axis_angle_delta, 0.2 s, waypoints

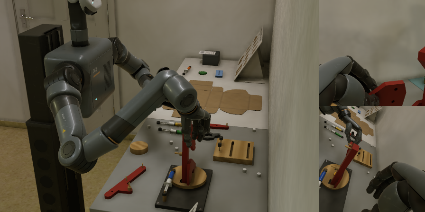R 533 -272 302, 0 0 -100, 33 94 0, 30, tips 17 23 123, 26 70 125, 6 70 124, -13 40 67. L 479 40 184, 27 -66 -70, -95 -5 -31, 3, tips 16 -38 123, 24 -57 125, 6 -57 124, -13 -42 57. Base. Camera 721 -1365 907, -24 88 -41, 97 25 -1

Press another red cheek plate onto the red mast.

right position: 0.0 0.0 0.0; thumb: 0.0 0.0 0.0; index: 0.0 0.0 0.0; ring: 0.0 0.0 0.0
left position: -3.1 -4.1 -1.5; rotation: -0.33 0.53 0.78 3.2; gripper: 0.0; thumb: 0.6 -3.4 -1.7; index: -0.2 2.0 -0.9; middle: 0.0 1.7 -0.9; ring: 0.0 0.1 0.1
base: 0.0 0.0 0.0
